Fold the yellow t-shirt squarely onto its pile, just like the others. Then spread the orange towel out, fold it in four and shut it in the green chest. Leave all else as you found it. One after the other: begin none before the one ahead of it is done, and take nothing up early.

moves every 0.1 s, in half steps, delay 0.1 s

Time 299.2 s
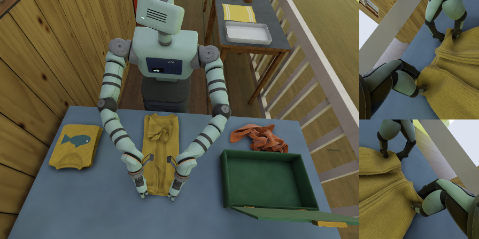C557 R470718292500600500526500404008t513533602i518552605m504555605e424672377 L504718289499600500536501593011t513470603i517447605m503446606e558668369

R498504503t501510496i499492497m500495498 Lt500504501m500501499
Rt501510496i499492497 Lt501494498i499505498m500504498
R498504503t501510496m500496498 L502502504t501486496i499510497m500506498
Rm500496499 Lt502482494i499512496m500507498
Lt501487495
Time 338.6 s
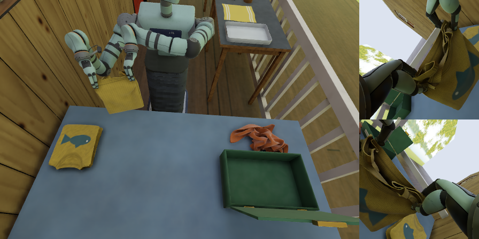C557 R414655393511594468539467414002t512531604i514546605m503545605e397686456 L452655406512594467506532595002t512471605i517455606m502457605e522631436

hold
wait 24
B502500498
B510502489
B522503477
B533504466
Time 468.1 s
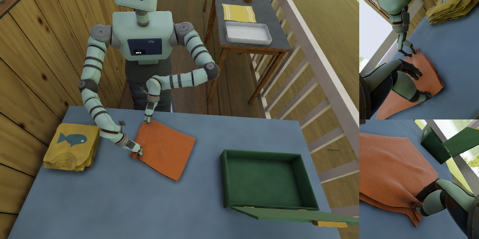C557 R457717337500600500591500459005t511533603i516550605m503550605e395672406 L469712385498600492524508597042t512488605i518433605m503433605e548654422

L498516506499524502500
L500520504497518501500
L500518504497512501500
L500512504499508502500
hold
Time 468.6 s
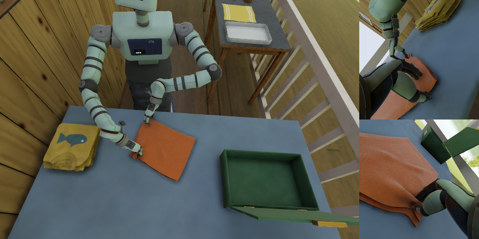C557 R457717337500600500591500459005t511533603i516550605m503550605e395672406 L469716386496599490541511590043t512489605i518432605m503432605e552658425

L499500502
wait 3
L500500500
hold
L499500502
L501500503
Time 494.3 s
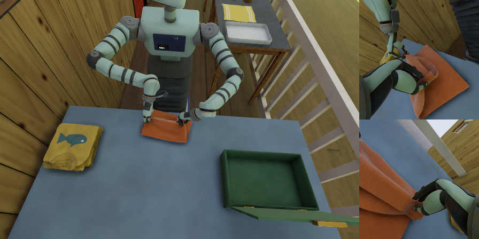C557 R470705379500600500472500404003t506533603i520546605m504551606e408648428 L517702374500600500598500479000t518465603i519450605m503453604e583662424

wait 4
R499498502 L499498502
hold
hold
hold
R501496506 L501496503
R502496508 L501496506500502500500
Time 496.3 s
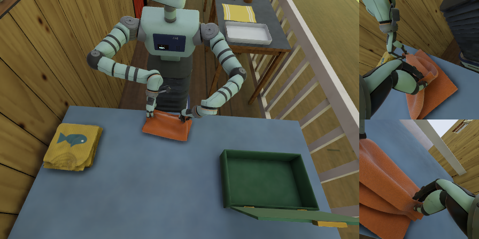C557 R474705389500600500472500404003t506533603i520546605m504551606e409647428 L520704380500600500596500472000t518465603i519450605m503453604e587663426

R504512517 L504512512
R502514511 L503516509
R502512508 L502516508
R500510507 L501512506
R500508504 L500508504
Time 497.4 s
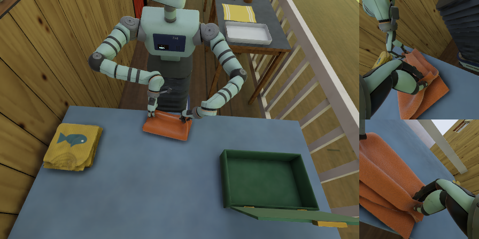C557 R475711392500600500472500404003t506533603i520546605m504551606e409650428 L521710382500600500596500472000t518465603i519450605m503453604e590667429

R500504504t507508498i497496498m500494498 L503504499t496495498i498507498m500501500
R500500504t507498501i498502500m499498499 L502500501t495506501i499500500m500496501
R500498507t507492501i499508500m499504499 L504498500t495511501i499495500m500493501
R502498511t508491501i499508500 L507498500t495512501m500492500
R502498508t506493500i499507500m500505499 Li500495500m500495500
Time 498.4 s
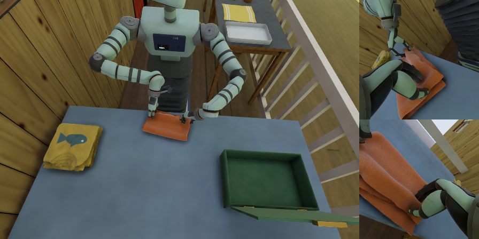C557 R475712394500600499472500404026t514520605i518559605m503558605e410651428 L523711381500600500596500472025t512480604i518441605m503441605e590668429

R500498507t500495500i500504500m500505500 L504496500t500506500i500495500m500495500
R502496508t500493500i500507500m500507500 L504496500t500507500i500493500m500493500
R501496506 L503496502e499494497
R500498504
hold
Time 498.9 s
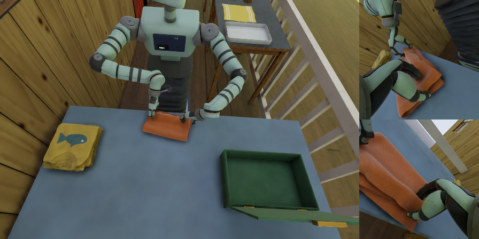C557 R476712395500600499472500404040t513513605i518566605m503566605e410650427 L525711381500600500596500472041t512487604i518434606m503434605e591667429

hold
hold
R499490502 L499492502
R501484503 L499486502
R501476503 L499478502
R499470502 L499472502
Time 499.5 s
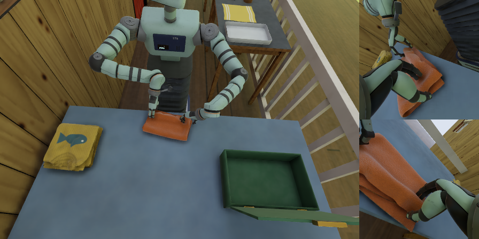C557 R476711396500600499472500404043t513512605i518567605m503567605e410650427 L525710381500600500596500472043t513488604i518433605m503432605e591666429

R499464502 L499466502500498500500
R498462503502500501500 L500462504500496500500
R500462504 L498462506500488500500
R500466507 L498466506500478500500
R500470507 L500472507500474500500
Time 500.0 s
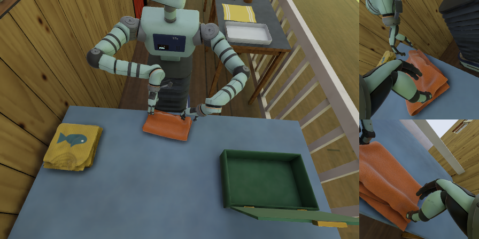C557 R476702396500600500472500404043t513512605i518568605m503567605e409643428 L525702381500600500597500476043t513488604i518433605m503432605e593662429

R498476506 L500480507500472500500
R500482504 L498484506500472500500
R498488506 L498488506500474500500
R498490506 L500490507500476500500
R500492504 L500492507500480500500
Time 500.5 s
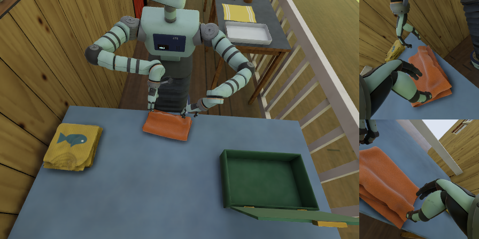C557 R476697397500600500472500404043t513512605i518568605m503567605e409639428 L525697382500600500600500502043t513488604i518433605m503432605e598658432

R501494506 L498494506500486500500
R500494504 L500496504500490500500
hold
hold
hold
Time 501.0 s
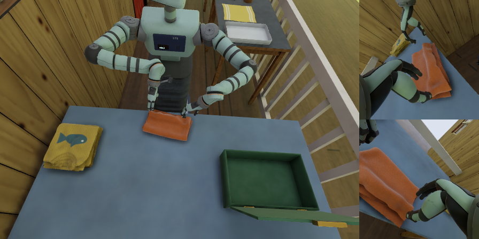C557 R476696397500600500472500404043t513512605i518568605m503567605e409638428 L525696383500600500599500515043t513488604i518433605m503432605e601657434

B504500500
B515501499
B529503498
R500504493 B538504498
B539503498
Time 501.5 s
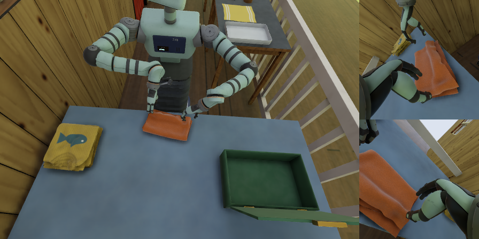C557 R476695390500600500471500404043t513512605i518568605m503567605e409639422 L524696375500600499599500514043t513488604i518433605m503432605e601657427

B532502498
R497490512498500499500 B518501499
hold
hold
hold
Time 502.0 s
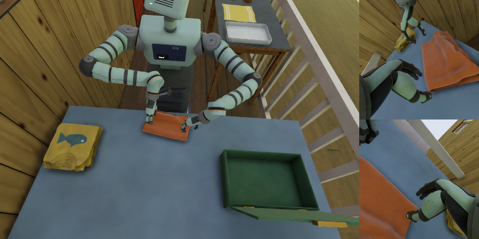C557 R475696378500600500471500404043t513512605i518568605m503567605e409638409 L524696363500600500599500514043t513488604i518433605m503432605e601657413

hold
hold
R500500496 L498500496
hold
hold
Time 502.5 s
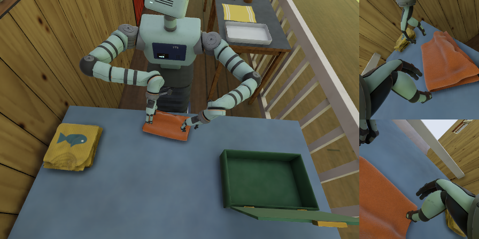C557 R475696377500600501471501404043t513512605i518568605m503567605e409639409 L524697362500600500599500514043t513488604i518433605m503432605e601657413

hold
hold
R498498499 L496498500500496500500
R498498499501498498500t500499500m500501500 L493498500501490498500t500501500
R497496498503498499500 L493496500499486497500
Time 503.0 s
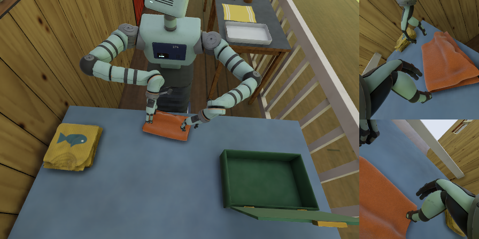C557 R476696378500600500471500404043t513512605i518568605m503567605e409638409 L524696363500600500599500516043t513488604i518433605m503432605e601657413

R495496497503498499500 L490496501500482496500i500499500
R493496496504496498500 L488496500502476497500
R494498494504494498500i500501500 L485496497502472497500m500499500
R493500493507496497500 L485498497502472494500
R493498493507496497500 L485498497502472494500t500501500
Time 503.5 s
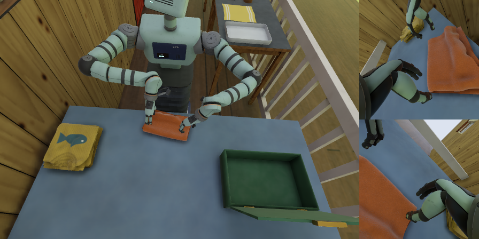C557 R474696376502600504475505403045t513511605i518568605m503568605e407640410 L521696362504600502593495537044t512489604i518432605m503432605e600655412

R494498494505496496500 L485498497503472495500
R494498494507496497500t500499500m500501500 L485496497504472493500
R494498494507496497500 L485498497504472493500
R494498494507496497500i500501500 L485500497506472494500i500499500
R494500491507494497500 L485500497506472494500
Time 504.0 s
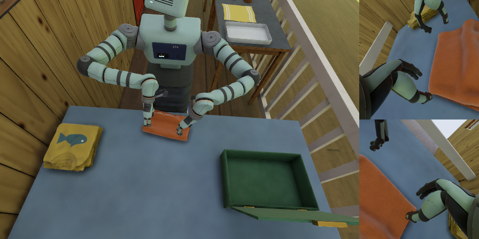C557 R473696374504599511479512403046t513510605i518568605m503569605e404642411 L517697361509599508579488560045t512490604i518432605m503432605e596651409

R494502491508494498500 L486500496506472494500t500501500m500499500
R494502494509496497500 L486500496507474493500
R494502494510496495500t500499500 L486500496509474494500
R494502494510496495500 L487502499510474495500
R494504494512496496500m500501500 L488504497512474493500i500499500
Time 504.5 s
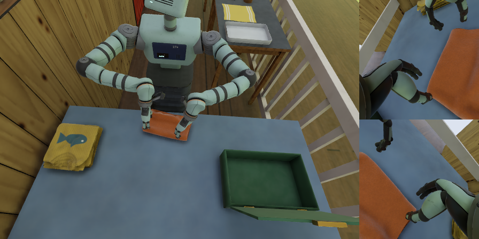C557 R472698372507598519483520404047t513510605i518569605m503569605e402644412 L514698360511598517562480575047t512491604i518431605m503431605e589648405

R495506492514496497500 L488506497513474494500
R495508492517496496500 L488508497516476494500
R497512493519496493500 L491510496519480493500
R496518495522496492500 L492516497520484494500
R497526498520498494500 L494526498520490494500
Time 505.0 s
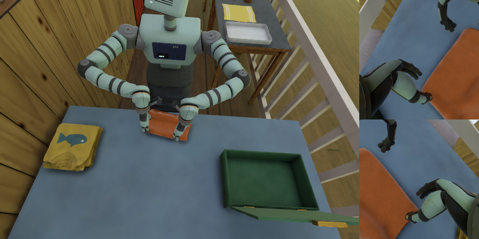C557 R470701369510593536489537408048t513509605i518569605m503570605e402647412 L510701359511592536540462583047t512491604i518430605m503431605e580646401

R498536499519500496500 L498536499519496493500
R500538500515500495500 L500538500515498495500
R500534500509500497500 L502534501509500497500
R501526503507500497500 L501526503507500497500
R501516503506500499500 L501518503
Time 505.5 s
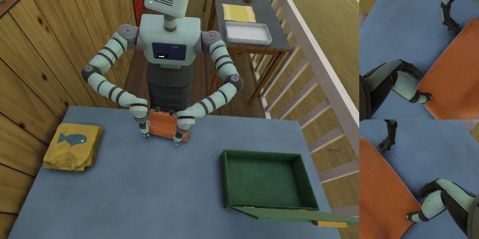C557 R470711369514586550491551414048t513509605i518569605m503570605e404654411 L510711358514585550535448578047t512491604i518430605m503431605e572650399

R499506502
R501500503 L501500503500502500500
hold
L501496503500500500500
hold
R501500503 L502500501
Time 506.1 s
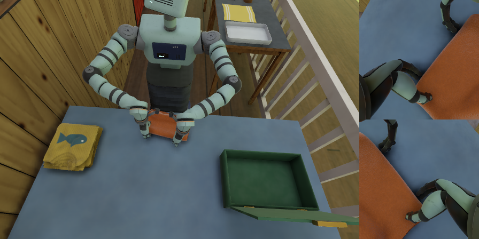C557 R470713369514585551491553415048t513509605i518569605m503570605e405655411 L510713358514585551536447577047t512491604i518430605m503431605e571652399

R501504503 L502504501
R502506501 L501506503
R502504501497500501500 L501504503
R501502503 L501502503
R499498502500500500500t500501500i500499500m500498500 Lt500499500i500502500m500501500
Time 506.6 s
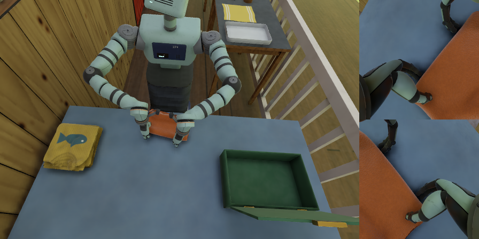C557 R470714369514585550491552415048t513509605i518569605m503570605e405656411 L510714358514585551536447577047t512491604i518430605m503431605e571653399

R500498504t500505500i500496500 Lt501494500i500503500m500502500
R501500506t500501500i500498500 L501498506t500497500i500502500
R501500506t500502500i500498500m500499500 Lt500496500i500502500
R501498506t500509498i500494499m500495499 L501500506t500491499i500507499m500504499
R501498506t500503500i500497500m500496500 L500500507t500501500i500501500m500501500
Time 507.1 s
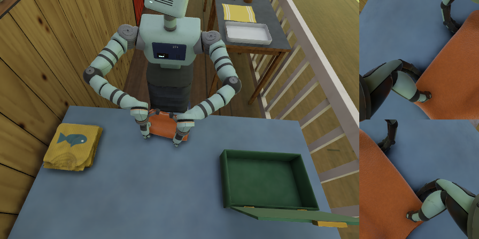C557 R470715370514585551491552415043t513512605i518566605m503568605e405657411 L510715359514585551536447577041t513487604i518433605m503433605e571653399

R501500506t500505499i500496500 L501498506t500494500i500504500m500503500
R501500506t500500501 L503498507t500500501
R500500507t500502500 L503500507t500498500i500502500m501500500
R500498507t500509498i500494499m500497499 L501500506t501492499i500506499m500503500
R501498506t501518495i500488497m500493498 L501498506t500497500i500505500m500504500
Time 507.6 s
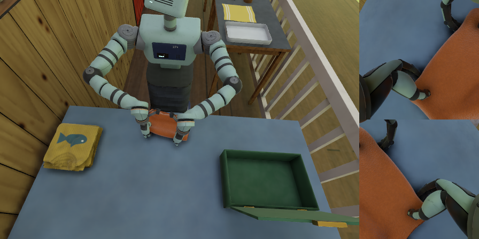C557 R471716371514585551491552415033t513517605i518562605m503564605e405657411 L511716360514585551536447577033t513482605i518438605m503435605e572654399

R503500507t502521494i500486497m500492498 L501498506i500504500
Ri500489497m500493499 L500500507t499499500i500503500m500504500
R501500506t501511497i499492498m500495499 L500500507m500504500
R501500506t501510497i499492498m500495500 L501500506t500496500i500504500m500504500
R500500507t501511497i499491498 L501500506m500504500
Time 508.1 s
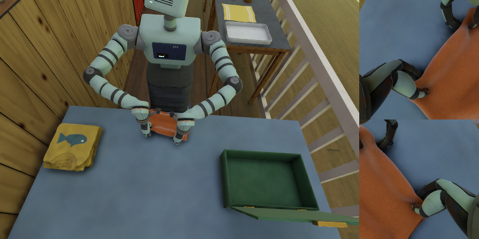C557 R471716372514585551491552415009t514532601i518552603m503555603e405657411 L511716361514585551536448577023t513478604i518443605m503441605e573654399

Rt501511496i500490497m500495499 L503498507t500496500i500504500m500504500
R501500506t501513496i500489497m501495499 L503498507t500496500i500504500m500504500
R501500506t501513495m501495499 L501500506t500495499i500504499m500501500
R500500507i499489497 L501500506t501486496i499509498m500504499
R500502507t501514494i499488496m500494498 L501500506t502478492i499514495m500506497
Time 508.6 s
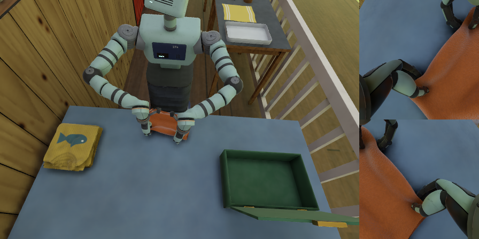C557 R471717373514585551491552415007t514532602i518551604m504553604e404657411 L511717362514585551536448577016t513475605i518447605m503446605e574654400

L501500506t502479492i499513495m500507497
R501500503t501515494
Ri500488496
Rm500494498 Li499511496
Lm501505499
Li500512496
Rt501516493i499488495 Lt502482493
hold
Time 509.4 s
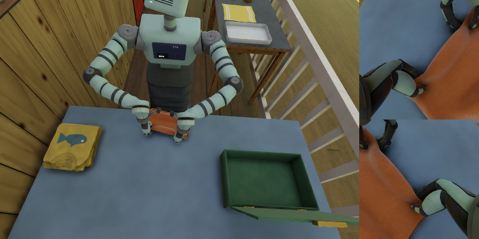C557 R471717373514585551491552415007t514532603i518550605m503552604e404658411 L511717362514585551536447577008t513470603i518450605m504449604e574654400

Lt501481492i499512495m500506498
hold
Li499513495
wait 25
R501494503 L501492503499498502500
R501486503497500501500 L502484504
R500476504 L502476504497498501500
R500470504496498502500 L501470506494498501500
R501462506493496503500 L501462506493498503500
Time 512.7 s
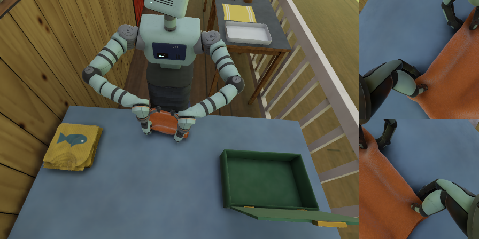C557 R471714373514586550491551415007t514532603i518550605m503552604e404656411 L511714363513585550535449578007t514470604i519451605m504450604e575652400

R501458506492498502500 L503458507493498503500
R500456504492498502500 L502456508492498502500
R501454503492496502500 L502454508490498501500
R501456506492496502500 L502456511489496502500
R500456504489496502500 L502456511489496502500
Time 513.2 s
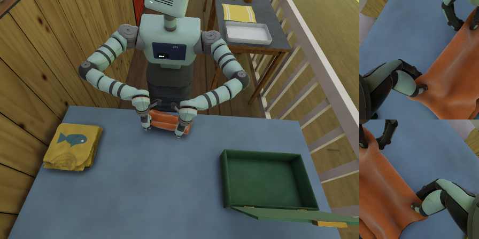C557 R471704374510589544493544411006t515532603i518550605m503551604e402649412 L511704364510589544534456583007t514470604i519451605m504450604e580646401

R500456504486496503500 L502456511489496502500
R501456506486494503500 L501456513488496504500
R501456506489494502500 L501456513486494503500
R500456504489496502500t500516494 L501456513487494501500
R500456504486496503500 L502456511487496501500
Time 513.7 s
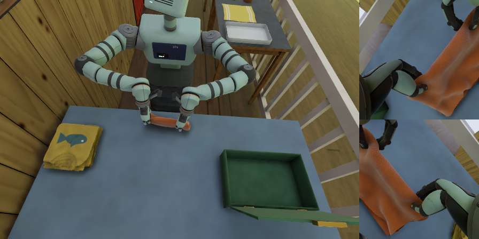C557 R471693374506594533496534406006t515532603i519550605m503552604e401642413 L512693366506594533531467589006t513470603i519451605m504450604e585639404

R500456504486494503500 L502456511489496502500
R500456504487494501500i498487495m501494498e495488504 L501456510489494502500
R500456504489496502500e495490504 L501456510489494502500
R500456504489496502500t500516493e497482505 L501456510487496501500
R501456503487496501500i500486495m500493497e497482505 L501454510487496501500
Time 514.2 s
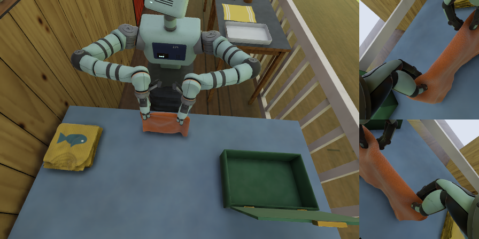C557 R471681374503598522500522402006t514533603i517551605m504552605e399636414 L512681368503598522527478594006t513470603i519451605m504450604e588632407

R500458504489496502500 L501456510490496501500
R499456502489494502500 L499456509490496501500t502481493
R499456502490494501500 L500456507490494501500
R498456503490496501500 L501456510490494501500
R498456503488496500500 L501456510489496502500i498513495m500507498
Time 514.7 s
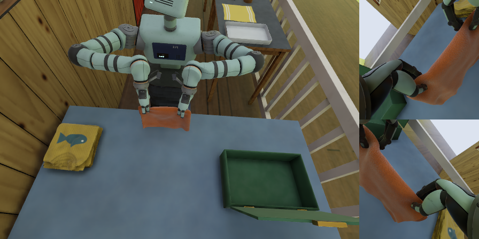C557 R471670374501599511504511401006t515533603i518551605m504552605e398630416 L512670370501599511523489597006t513469603i519451605m504449605e589625409

R499456502488494500500 L499458509490496501500t502481492m500507497
R499462502492496502500 L500462507491496499500
R499468502492498502500 L498466506491496499500i499514494
R500474500493498500500 L500474504493498500500
R499482502496498500500 L500482504
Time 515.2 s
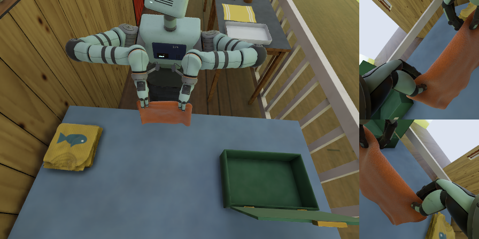C557 R471660374500600502508502400006t515533603i519551605m504552605e397625418 L512660371500600502519498598006t512469604i517450605m503449605e589619412

R501490503 L501490503
R501494503 L501494503
hold
hold
hold
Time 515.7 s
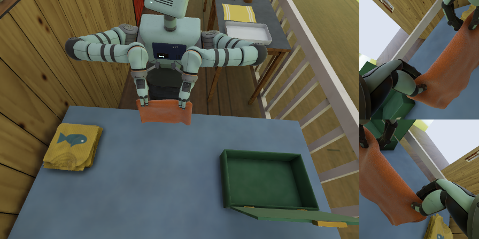C557 R471658374500600500508500400006t515533603i519551605m504552605e397625419 L512658371500600501519499598006t512469604i517450605m503449605e589618412

hold
hold
hold
hold
hold
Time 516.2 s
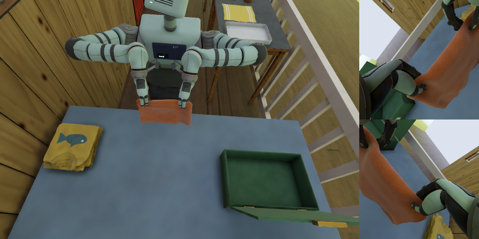C557 R471658374500600500508500400006t515533603i519551605m504552605e397625419 L512658371500600501519499598006t512469604i517450605m503449605e589618412

hold
hold
hold
hold
hold
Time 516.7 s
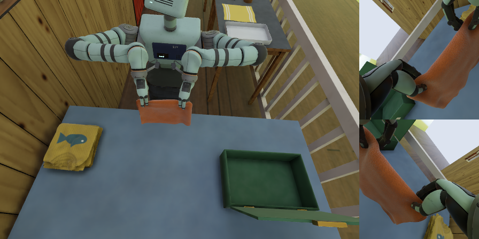C557 R471658374500600500508500400006t515533603i519551605m504552605e397625419 L512658371500600501519499598006t512469604i517450605m503449605e589618412

hold
B500502500
B502507500
L503496502499498502500 B503515500
L507498500 B505523500
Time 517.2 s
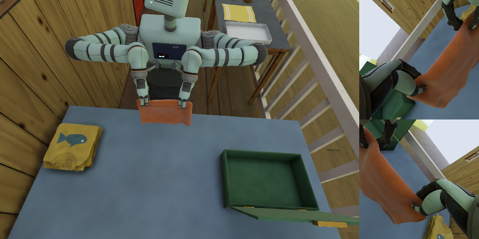C557 R471658374500600500508500400006t515533603i519551605m504552605e399625418 L512657371500600501519499598006t512469604i517450605m503449605e591618412

Lt503481492 B506531500
B508539500
B509546500
B510551501
B511556501
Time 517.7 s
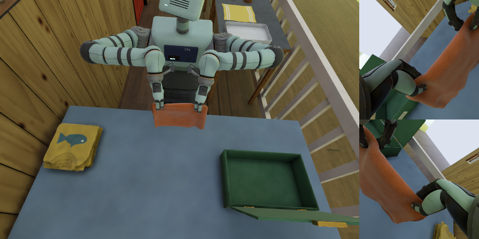C557 R487658369500600500508500400006t515533603i519551605m504552605e417625413 L528657367500600500518500598006t512469604i517450605m503449605e609618407

B512561500
B513564500
B513566500
B513568501
B514568501
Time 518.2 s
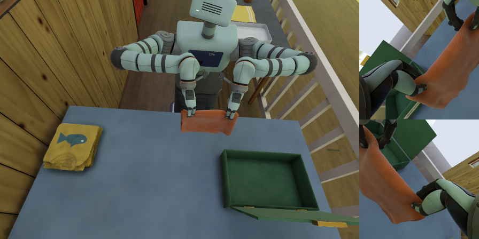C557 R524658360500600500509500400006t515533603i519551605m504552605e450625405 L565658358499600500518500598006t512469604i517450605m503449605e643618399

B514566500
B513565500
B512562500
B511558500
B510553501
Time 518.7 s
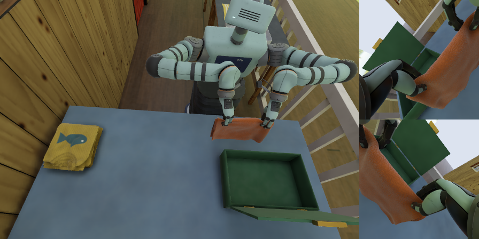C557 R557658351500600500509500400006t515533603i519551605m504552605e487625396 L598658349499600501518500598006t512469604i517450605m503449605e679618390

B510548501
B509541500
B507534500
B505526500
B503518500
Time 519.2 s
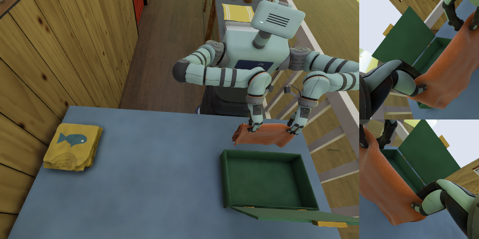C557 R586658344500600500509500400006t515533603i519551605m504552605e511625389 L627658342499600501518500598006t512469604i517450605m503449605e703618383

B502510500
hold
hold
hold
hold
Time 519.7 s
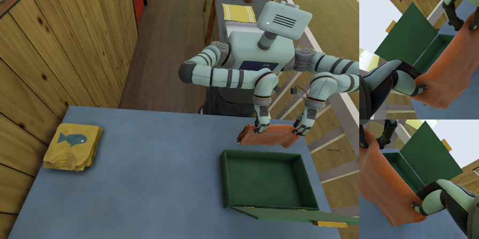C557 R590658343500600500509500400006t515533603i519551605m504552605e516625388 L631658341499600500518500598006t512469604i517450605m503449605e709618382

hold
hold
hold
hold
hold
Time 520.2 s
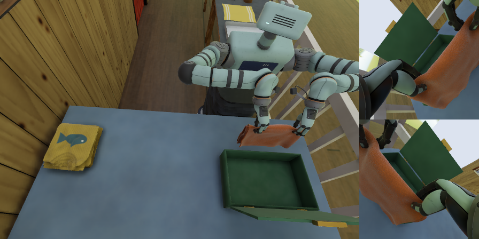C557 R590658343500600500509500400006t515533603i519551605m504552605e516625388 L631658341499600500518500598006t512469604i517450605m503449605e709618382

hold
hold
hold
hold
hold
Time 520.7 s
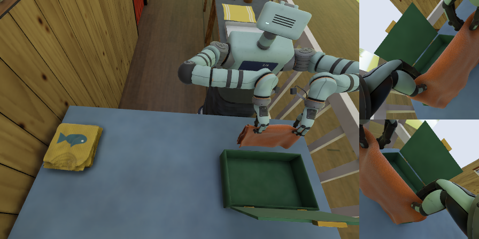C557 R590658343500600500509500400006t515533603i519551605m504552605e516625388 L631658341499600500518500598006t512469604i517450605m503449605e709618382

hold
hold
hold
hold
hold
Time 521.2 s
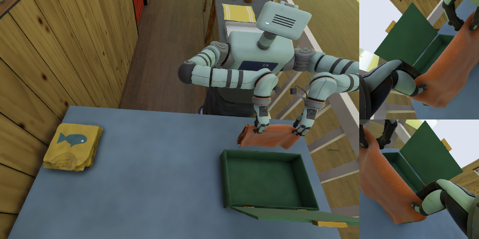C557 R590658343500600500509500400006t515533603i519551605m504552605e516625388 L631658341499600500518500598006t512469604i517450605m503449605e709618382

hold
hold
hold
hold
hold
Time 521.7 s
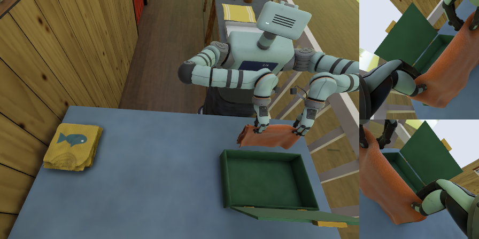C557 R590658343500600500509500400006t515533603i519551605m504552605e516625388 L631658341499600500518500598006t512469604i517450605m503449605e709618382

hold
hold
hold
hold
hold
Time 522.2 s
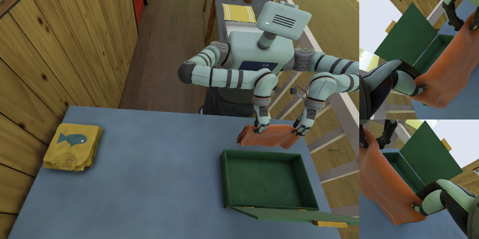C557 R590658343500600500509500400006t515533603i519551605m504552605e516625388 L631658341499600500518500598006t512469604i517450605m503449605e709618382

hold
hold
hold
hold
R499496497 L499496497
R500494493 L500494493
